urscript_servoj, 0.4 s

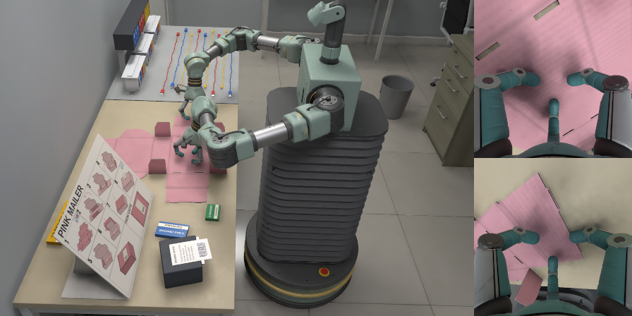R joints 80 41 -89 95 -114 87 -6, 519 -169 10, 1 26 -97, -83 -53 -15, 49, tips 0 -31 133, 31 18 133, -27 15 133. L joints 81 27 -93 106 -146 101 53, 515 91 4, 26 1 -97, 96 6 26, 46, tips 0 32 132, 28 -13 130, -27 -13 130. Torso joints 289. Base. Camera 339 1413 1105, 0 -77 -64, -100 -2 3
servoj([1.4024, 0.7241, -1.5513, 1.6632, -1.9956, 1.5184, -0.1123]) # right
rq_move(167) # right
set_thumb([0.000, -0.031, 0.133]) # right
set_index([0.031, 0.018, 0.133]) # right
set_middle([-0.027, 0.015, 0.133]) # right
servoj([1.4107, 0.4706, -1.6176, 1.8525, -2.5479, 1.7660, 0.9305]) # left
rq_move(173) # left
set_thumb([0.000, 0.032, 0.132]) # left
set_index([0.028, -0.013, 0.130]) # left
set_middle([-0.027, -0.013, 0.130]) # left
set_torso([0.289])
set_base([0.000, 0.000, 0.0000])

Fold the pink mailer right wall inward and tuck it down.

servoj([1.3013, 0.8375, -1.4060, 1.7132, -1.8548, 1.3521, -0.1913]) # right
rq_move(193) # right
set_index([0.025, 0.015, 0.132]) # right
set_middle([-0.027, 0.016, 0.133]) # right
servoj([1.3902, 0.4698, -1.6270, 1.8423, -2.5656, 1.7484, 0.9377]) # left
rq_move(165) # left
set_thumb([0.000, 0.032, 0.133]) # left
set_index([0.027, -0.019, 0.136]) # left
set_middle([-0.028, -0.019, 0.136]) # left
